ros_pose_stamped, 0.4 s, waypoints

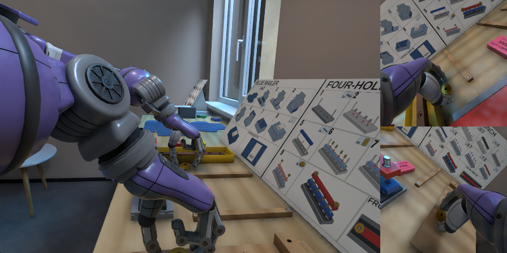R 489 -247 30, 0 0 -100, 100 8 0, 37, tips 15 21 124, 24 73 126, 7 73 125, -10 40 66. L 557 118 22, 0 0 -100, -99 11 0, 37, tips 14 -20 125, 24 -73 125, 6 -73 125, -10 -41 66. Base. Camera 448 -521 247, 18 97 -19, 98 -18 4
right_pose: {position: {x: 0.4889, y: -0.2474, z: 0.0295}, orientation: {x: -0.677, y: -0.736, z: 0.000, w: 0.001}}
right_gripper: {position: 0.0371}
right_thumb: {thumb_x: 0.0149, thumb_y: 0.0206, thumb_z: 0.1241}
right_index: {index_x: 0.0242, index_y: 0.0727, index_z: 0.1256}
right_middle: {middle_x: 0.0067, middle_y: 0.0728, middle_z: 0.1253}
right_ring: {ring_x: -0.0101, ring_y: 0.0403, ring_z: 0.0659}
left_pose: {position: {x: 0.5569, y: 0.1179, z: 0.0218}, orientation: {x: 0.665, y: -0.747, z: 0.000, w: 0.002}}
left_gripper: {position: 0.0372}
left_thumb: {thumb_x: 0.0145, thumb_y: -0.0205, thumb_z: 0.1247}
left_index: {index_x: 0.0238, index_y: -0.0726, index_z: 0.1250}
left_middle: {middle_x: 0.0065, middle_y: -0.0728, middle_z: 0.1252}
left_ring: {ring_x: -0.0100, ring_y: -0.0406, ring_z: 0.0659}
base: {forward: 0.0000, left: 0.0000, turn_left: 0.000}

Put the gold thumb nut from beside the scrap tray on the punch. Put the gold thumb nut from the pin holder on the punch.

right_pose: {position: {x: 0.4890, y: -0.2476, z: 0.0245}, orientation: {x: -0.677, y: -0.736, z: 0.000, w: 0.001}}
right_gripper: {position: 0.0372}
right_thumb: {thumb_x: 0.0150, thumb_y: 0.0204, thumb_z: 0.1241}
right_ring: {ring_x: -0.0100, ring_y: 0.0404, ring_z: 0.0657}
left_pose: {position: {x: 0.5565, y: 0.1178, z: 0.0164}, orientation: {x: 0.665, y: -0.747, z: 0.001, w: 0.002}}
left_gripper: {position: 0.0374}
left_index: {index_x: 0.0240, index_y: -0.0718, index_z: 0.1250}
left_ring: {ring_x: -0.0100, ring_y: -0.0407, ring_z: 0.0652}
base: {forward: -0.0001, left: 0.0000, turn_left: 0.000}
